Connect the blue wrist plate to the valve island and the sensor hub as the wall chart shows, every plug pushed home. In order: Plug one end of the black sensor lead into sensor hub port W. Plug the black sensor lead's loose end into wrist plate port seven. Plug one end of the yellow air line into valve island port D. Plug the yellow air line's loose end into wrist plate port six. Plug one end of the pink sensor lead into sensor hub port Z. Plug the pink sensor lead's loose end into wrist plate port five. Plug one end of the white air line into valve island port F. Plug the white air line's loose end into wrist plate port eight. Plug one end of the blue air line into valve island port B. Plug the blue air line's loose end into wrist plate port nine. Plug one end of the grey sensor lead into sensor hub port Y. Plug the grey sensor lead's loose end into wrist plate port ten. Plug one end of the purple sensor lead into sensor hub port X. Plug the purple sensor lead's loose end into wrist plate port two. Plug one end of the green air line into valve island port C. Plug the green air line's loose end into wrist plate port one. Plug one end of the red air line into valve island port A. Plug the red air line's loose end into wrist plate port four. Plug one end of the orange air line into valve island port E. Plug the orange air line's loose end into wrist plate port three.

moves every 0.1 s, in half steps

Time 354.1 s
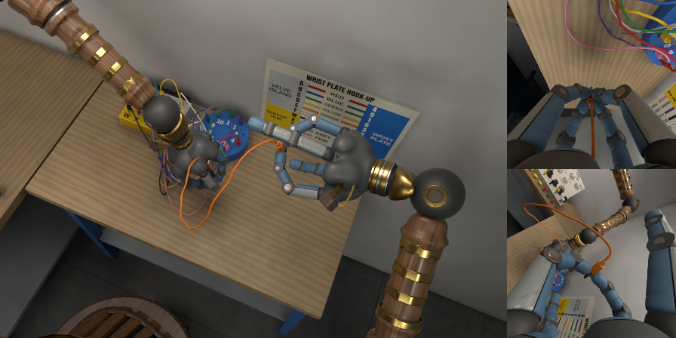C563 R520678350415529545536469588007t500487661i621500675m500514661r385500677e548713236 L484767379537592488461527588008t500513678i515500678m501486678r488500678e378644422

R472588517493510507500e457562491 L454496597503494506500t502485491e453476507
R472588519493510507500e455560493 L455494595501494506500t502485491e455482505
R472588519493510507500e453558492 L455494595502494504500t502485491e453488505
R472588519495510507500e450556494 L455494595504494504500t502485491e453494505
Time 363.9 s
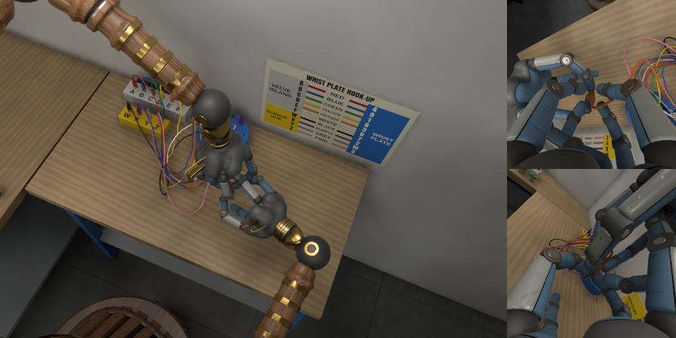C563 R497763369428517567568500573007t500487661i621500675m500514661r385500677e493758233 L497757369514598486401514496031t500525679i525500679m500475679r473500679e403635413

Lt500496498i494500497m500506497r505500498
Lt500499500i499500500m500501500r501500500
Lt500498499i496500498m500504498r503500499
Lt500494497i491500496m500510496r509500496
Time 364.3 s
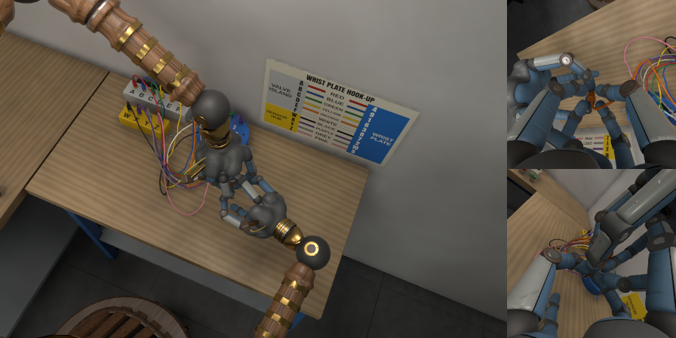C563 R497763369428517567568500573007t500487661i621500675m500514661r385500677e493758233 L497757369515598486401514496024t500522678i521500677m500479678r477500678e403635413

Lt500497501i497500501m500503501r503500501
Lm500501502r501500502
Lt500499502i500500503m500500503r500500503
R496498500 Lt500496500i497500501m500503501r504500500
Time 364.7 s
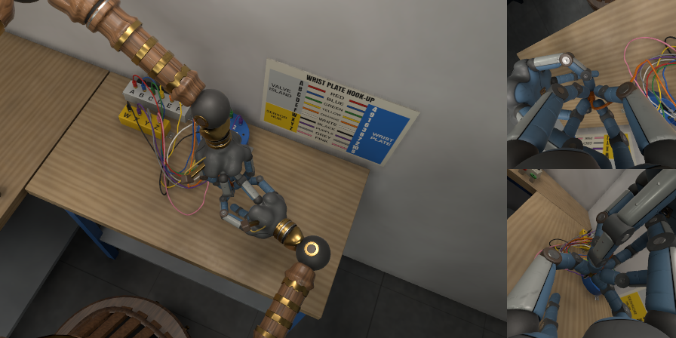C563 R497763369428517567568500573007t500487661i621500675m499514661r385500677e493758233 L497757369515598486401514496016t500519679i517500678m500483679r480500679e403635413

Lt500495500i496500501m500504501r505500500
Lt500495500i496500500m500505500r505500500
Lt500499500i500501500m500503500r505500500
Lt500496498i495500498m500505497r504500498
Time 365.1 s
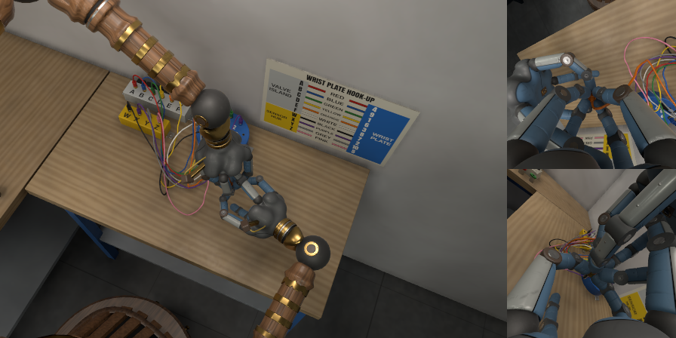C563 R497763370428517567568500573007t500487661i621500675m499514661r385500677e493758233 L497757369515598486401514496011t500516680i515500679m500485680r484500680e403635413

Lt500490495i486500493m500514492r513500493
Lt500485491i478500487m500522487r520500487
Lt500483490i477500485m500524485r523500485
Lr522500486
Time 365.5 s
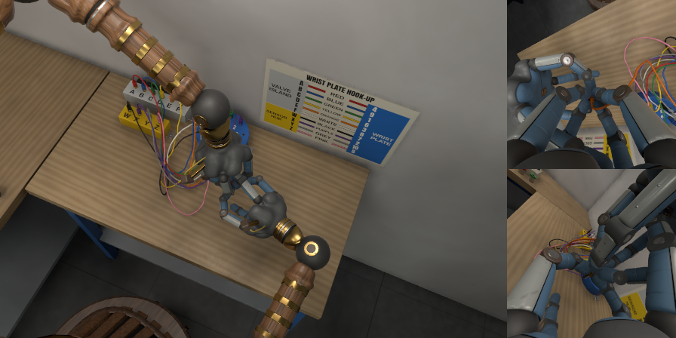C563 R497763370428517567568500573007t500487661i621500675m499514661r385500677e493758233 L497757369515598486401514496008t500514679i513499679m500487679r486500679e403635413

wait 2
Rt500504497m500493496
Rt500499500m500499500
Rm500501500
Rt500499499m500502499
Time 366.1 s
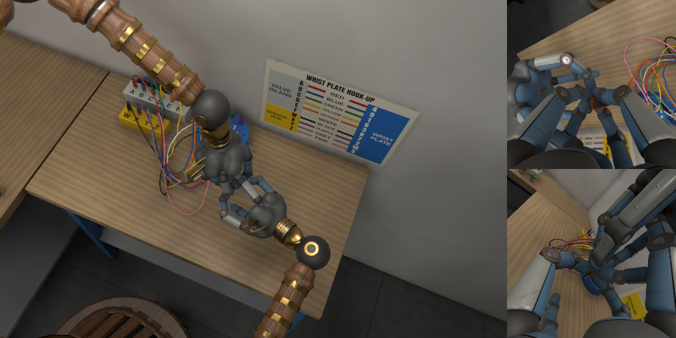C563 R497763370428517567568500573010t500485662i621500675m498515662r385500677e493758233 L497757369514598486401514496007t500514679i513499678m500487679r486500679e403635413

Rt500498499m500502499
Rt500497500i502500499m501503500r498500499 Lt500489494i484501491m500517490r515500491
Rt500494501i512500493m502506501r486500493
Rt500494501i514500491m502507501r483500491
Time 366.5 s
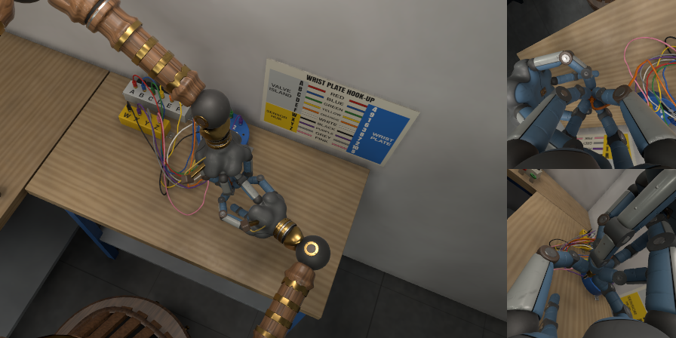C563 R497763370428517567568500573018t500481662i623500674m499518662r381500675e493758233 L497757369515598486401514496008t500514679i513500679m500487679r486500679e403635413

Rt500497501i514500490m502507501r479500488 Lt500488493i483500490m500518489r517500490
Ri524500481m501502501r486500491 Lt500486492i480500488m500520488r519500489
Ri525500480r489500491 Lt500485491i478500486m500522486r521500487
Ri528500476m500498500r495500495 L496502500498500498500t500484491i477500486m500523486r522500487
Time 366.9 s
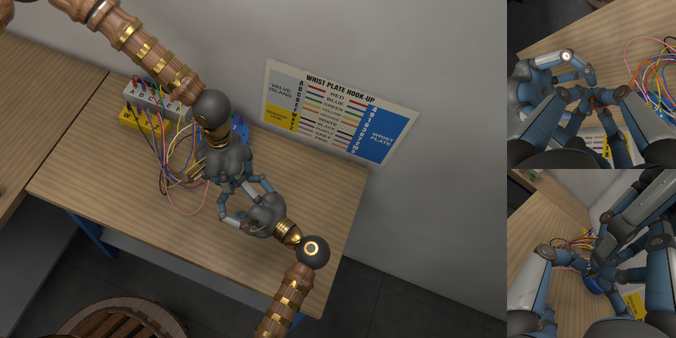C563 R497764370428518567568500573026t500478663i629500671m500524663r361500664e493758233 L498756369514598487401514496008t500514679i513500679m500487679r486500679e404635413

Rr492500492
Ri525500478r491500492 Lr522500486
R503492492i525500477 L492510503
R512490483i526500475r495500496 L485516510e489510507
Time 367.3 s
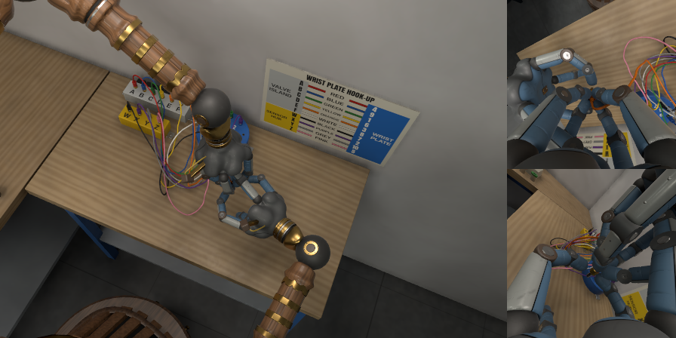C563 R497764370428519567568500573024t500478663i631500669m500522663r357500660e493758233 L498756369514598487401514496007t500514679i513499679m500487679r486500679e403635413

R523486473i528500473 L475522523498498498500
R537482462i530499471 L468524536498496498500
R550474452t500501499i520499483m500498499 L469528555498492500500
R562466439t500504498i514499489m500494497r503500502e523486475 L479532578500484502500e472528517
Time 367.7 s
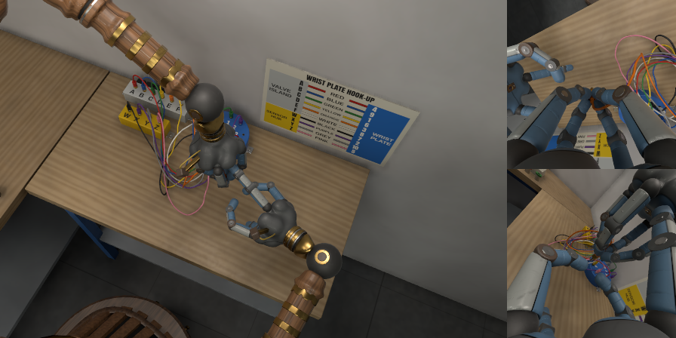C563 R504762362429521567568500573024t500478663i632501669m500522663r354500657e495757229 L493759377514598488401513493007t500514679i513499679m500487679r486500679e399635415

R568460432t500501499i514499489m500498499r501500500e530482469 L493530590502476504500e487524509
R568462436t500503498i499500500m500495497r504500503e536480472 L514512588505470505500t500486492i480501488m500521487r520500488e506516501
R559462443t500499502i502500498m500502502r498500498e537478476 L522504583507468507500t500484490i478501485m500523485r522500486e519514494
R548468451t500499502e533480480 L525504581507470507500e527516491
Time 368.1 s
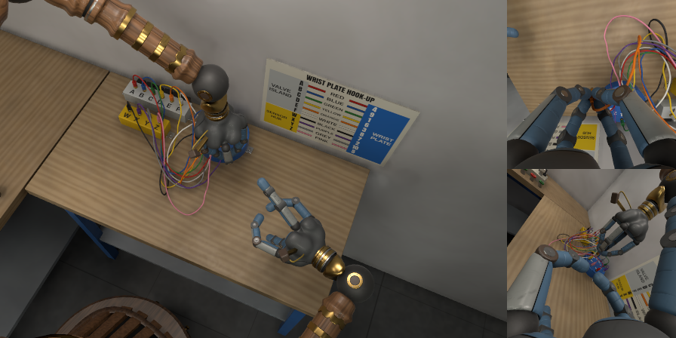C563 R519753348428518567568500573017t500481661i644500659m500517660r357500659e501753222 L495764397511599494404509472007t500514679i513500679m500487679r486500679e399638415

R534474464r497500498e526484485 L524504583507470507500e532520488
R519482478t500499500e519488492 L526502584507470507500i478501486e538522486
R510490487500500500500e515492496 L526506584509470507500e542528483
R503494494e508494501 L527516582509470507500t500486492i480501488m500521487r520500488e547540479
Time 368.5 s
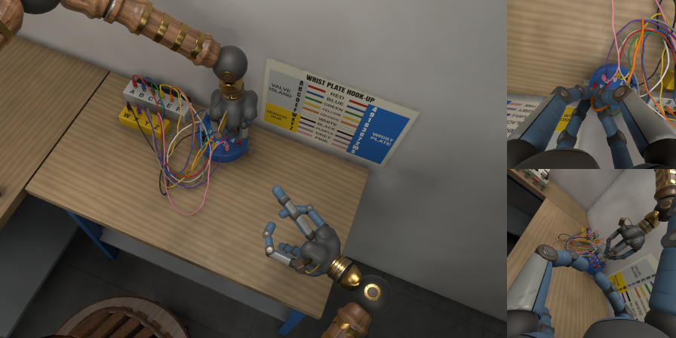C563 R525749343428518567568500573021t500479663i646500657m500520663r353500657e505751219 L501765416505600500413505451007t500514679i513499679m500487679r486500679e406643412

Re506496503 L524534573507472507500t500484491i478501486m500523485r522500486e549554478
L519554561505480505500
L513564542506488503500e528584481
L507560523506494501500e520578484
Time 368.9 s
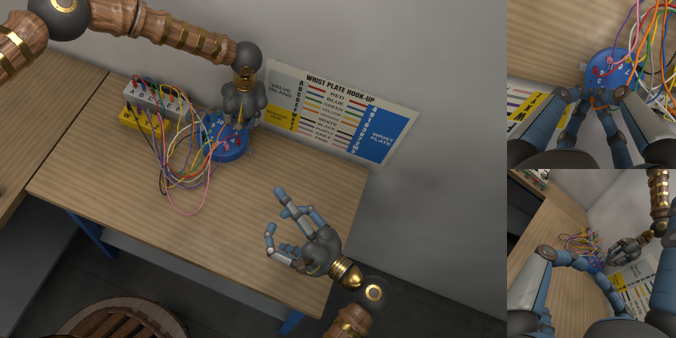C563 R526749343428518567568500573021t500479663i646500657m500520663r354500657e505751219 L506776430500600504422502438007t500514679i513500679m500487679r486500679e414657408

L501548510504498498500e518552486
L498532504
L498518500
Lt500487492i481500488m500520488r519500488
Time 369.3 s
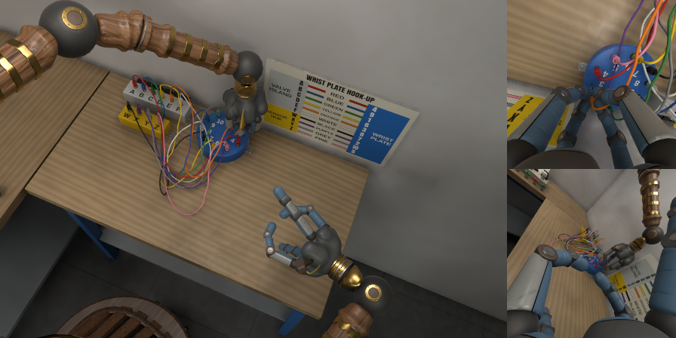C563 R525749342428518567568500573021t500479663i646500657m500520663r354500657e505751219 L506785432500600505422503437007t500514679i513500679m500487679r486500679e416665407

L498498498t500489494i484500491m500517491r516500491
hold
Lm500517490
hold
hold
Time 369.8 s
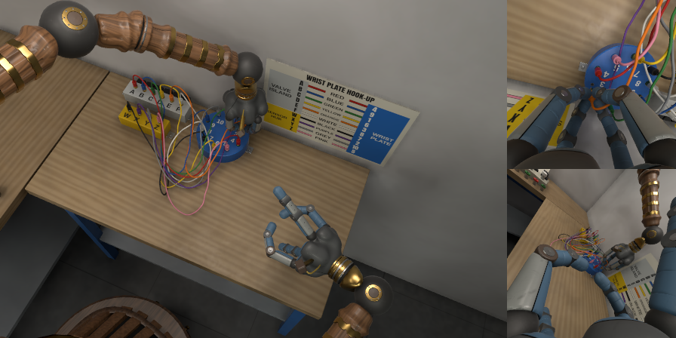C563 R525749343428518567568500573021t500479663i646500657m500520663r354500657e505751219 L507785432501600505422504437008t500514679i513500679m500487679r486500679e416664407

R494498501 L494496501
hold
hold
hold
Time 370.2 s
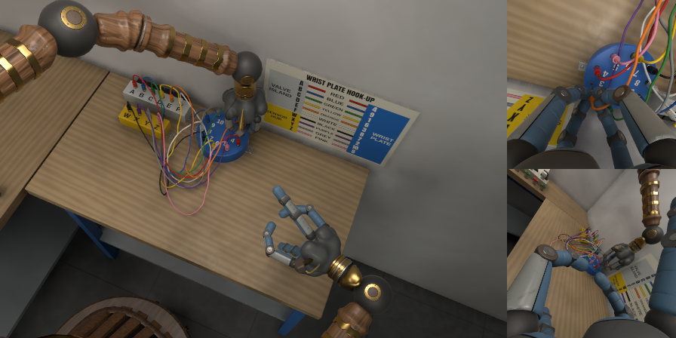C563 R525749343428518567568500573021t500479663i646500657m500520663r354500657e505751220 L506785432501600505422504437008t500514679i513500679m500487679r486500679e415664407

L496508496496498500500
L497518494494498501500
L498518498
L498512502
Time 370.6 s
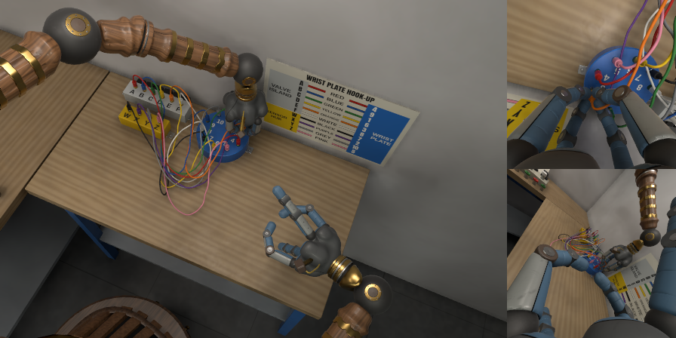C563 R525749343428518567568500573021t500479663i646500657m500520663r354500657e505751220 L506788432500600502423501437008t500514679i513500679m500487679r486500679e416668406

L496506502
L496506502
L496506500
L496506498
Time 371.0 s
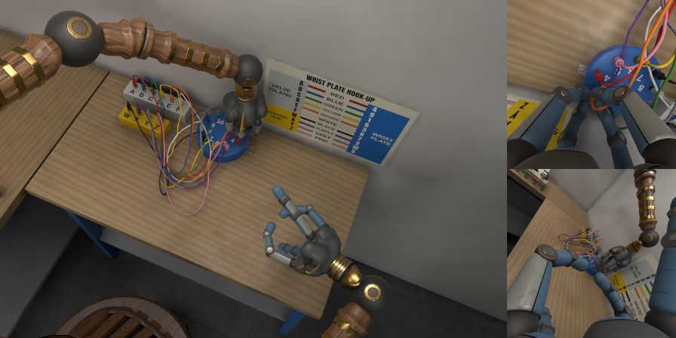C563 R525749343428518567568500573021t500479663i646500657m500520663r354500657e505751220 L506789432500600503423502436008t500514679i513500679m500487679r486500679e417670406

Lt500487492i481500489m500519488r518500489
L496504498t500485491i479500487m500521486r520500487
Lt500484490i477500486m500523485r522500486
hold
hold
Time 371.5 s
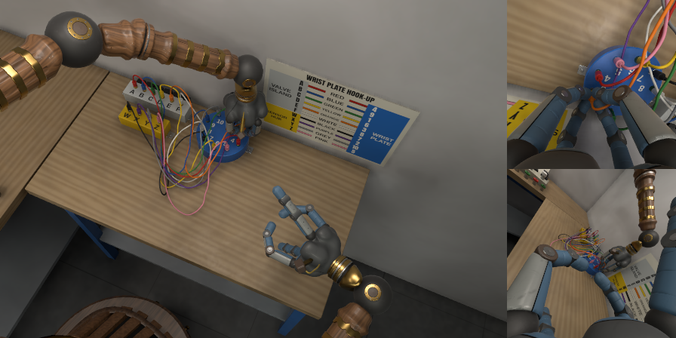C563 R525749343428518567568500573021t500479663i646500657m500520663r354500657e505751220 L506790432500600503423502437007t500514679i513499679m500487679r486500679e417670405

L496508500
L496514500
L496518498
L494518497
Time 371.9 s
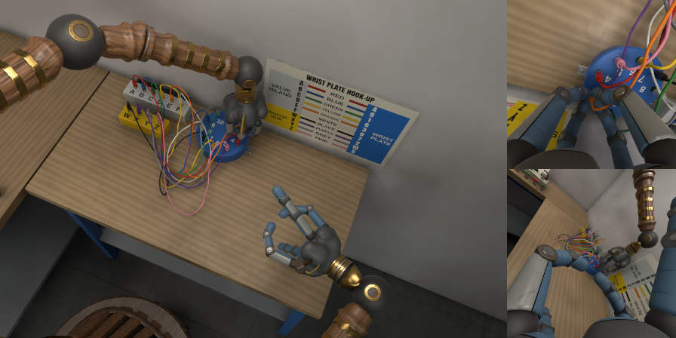C563 R525749343428518567568500573021t500479663i646500657m500520663r354500657e505751220 L507791432500600503423502436007t500514679i513499679m500487679r486500678e417671405

L494520499
L496520500
L496508498
L496504498
